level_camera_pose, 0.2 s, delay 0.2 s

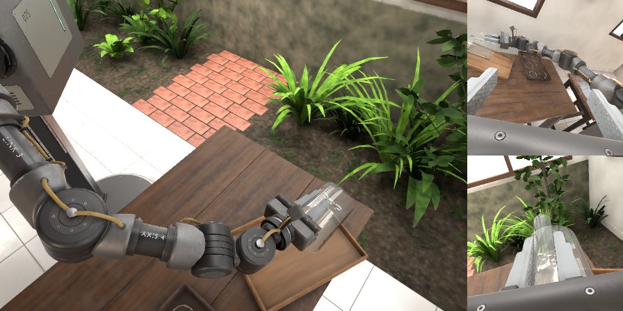R 177 584 361, 76 17 63, 64 -1 -77, 22. L -238 203 820, 27 29 -92, -89 -29 -35, 110. Camera 768, -2 76 65, 100 3 0
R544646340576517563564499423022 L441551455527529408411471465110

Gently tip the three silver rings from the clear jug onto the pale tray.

R542645338577506564564499423000 L440551455
